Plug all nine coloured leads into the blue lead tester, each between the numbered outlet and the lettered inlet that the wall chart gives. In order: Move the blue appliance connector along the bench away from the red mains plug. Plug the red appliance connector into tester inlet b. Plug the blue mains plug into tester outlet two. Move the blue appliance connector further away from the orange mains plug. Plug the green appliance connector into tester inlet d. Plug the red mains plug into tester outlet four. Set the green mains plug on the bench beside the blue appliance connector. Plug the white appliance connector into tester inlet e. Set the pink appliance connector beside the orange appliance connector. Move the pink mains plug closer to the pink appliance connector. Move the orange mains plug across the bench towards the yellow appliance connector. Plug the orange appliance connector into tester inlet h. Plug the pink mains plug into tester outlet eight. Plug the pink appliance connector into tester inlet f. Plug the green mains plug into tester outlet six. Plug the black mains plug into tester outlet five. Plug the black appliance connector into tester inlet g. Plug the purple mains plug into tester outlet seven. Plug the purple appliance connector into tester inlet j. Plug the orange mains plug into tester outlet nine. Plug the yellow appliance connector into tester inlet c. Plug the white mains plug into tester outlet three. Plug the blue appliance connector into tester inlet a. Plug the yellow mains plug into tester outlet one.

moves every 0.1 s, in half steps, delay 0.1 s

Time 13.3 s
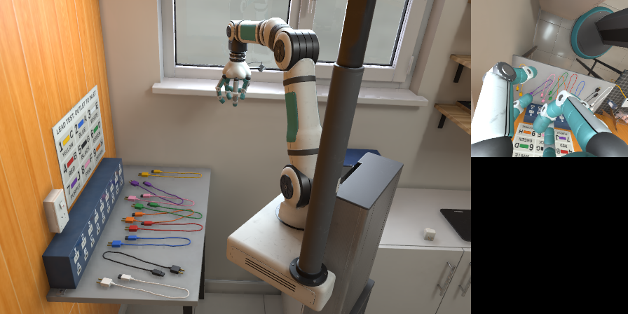C529 R507629594500600500440500420072t500456647i479507599m523532647r471540647l463488647e544559499

Rt500529493i501500495
Rt500537478
Rt500537474
Rt500528476
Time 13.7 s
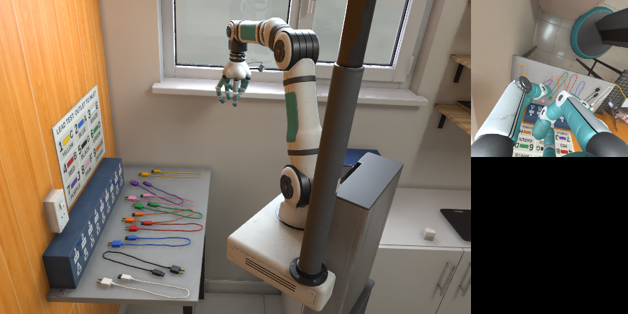C529 R507629594500600500440500420044t500498635i480507593m523532647r471540647l463488647e544559499

Rt500521477
Rt500518479
hold
Rt500512483
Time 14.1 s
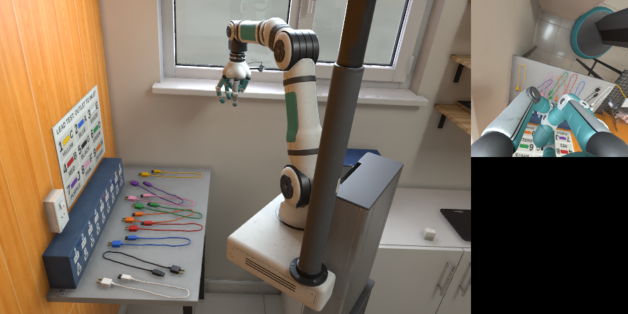C529 R507629594500600500440500420055t500518619i480510587m523532647r471540647l463488647e544559499

Rt500509482
hold
hold
Rm493491502r508489502l511503502
Rr506492503
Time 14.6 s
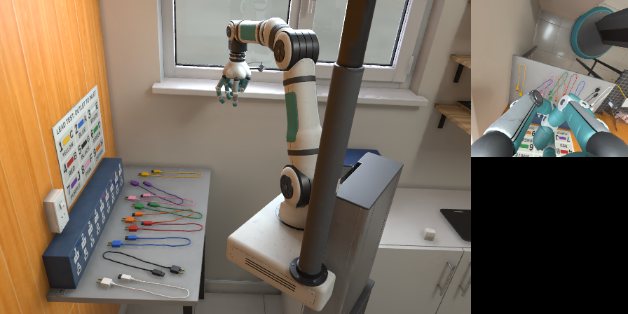C529 R507629594500600500440500420057t500522613i480510586m523531647r471539647l463488647e544559499

Rm492489500r513483495l512504500
Rm493490498r514481492l511504498
Rr513482491l508503498
Rr511485493
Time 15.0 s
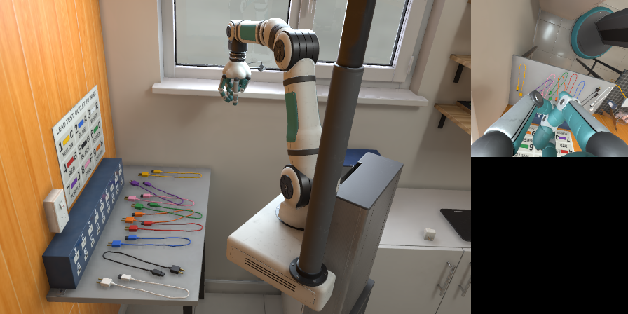C529 R507629594500600500440500420030t500522612i480510585m514519648r486519643l477493648e544559499

Rr510487493
Rr509487493
Rr509488492
Rr508488491
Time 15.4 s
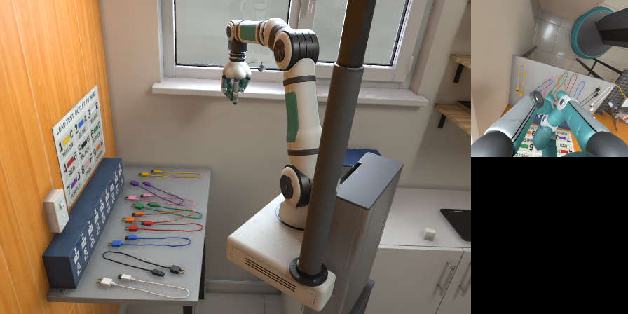C529 R507629594500600500440500420015t500522611i480510585m512517647r498503635l480494647e544559499

Rr508489490
Rr507491492
R500500496
R489512485
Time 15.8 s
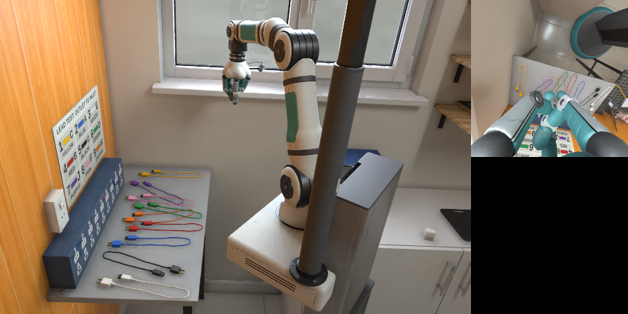C529 R507629594500600500440500420016t500522611i479510585m512517647r503495630l480494647e544559499

R476528469499502502500
R459546452492516510500
R446558440486534520500r505494493
R443564437479548526500
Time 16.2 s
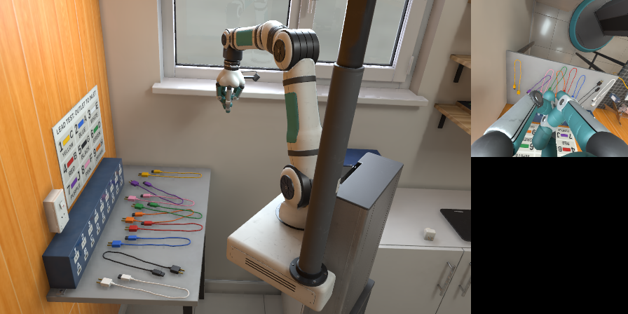C529 R499637586495600496433494426017t500522611i479510585m512517647r503495630l480494647e543558497

R445564436475554527500
R448562441473560526500
R451558444472562523500
R454552448469562520500
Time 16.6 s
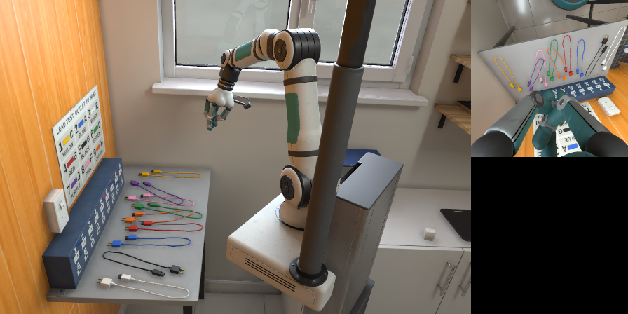C529 R486651573472595485412468463017t500523611i479510585m512517647r503495630l480494647e543558495

R457548451467562517500
R460548454466562515500
R461546453465562512500
R460546454464562510500
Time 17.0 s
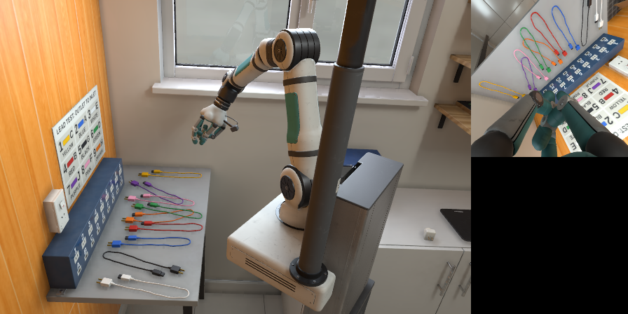C529 R475663562452586481412455516017t500522611i479510585m512516647r503494630l480494647e543558494

R462544455463560507500
R462544455462558504500
R462544455461558502500
R460546454460558499500
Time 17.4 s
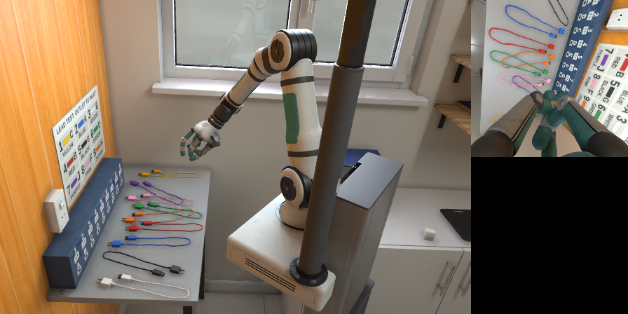C529 R465673552440578482433464565017t500523610i479510585m512516647r503494630l480494647e541558495

R460546454460558497500
R459546452458558497500
R457548451459558495500
R455550450460558493500
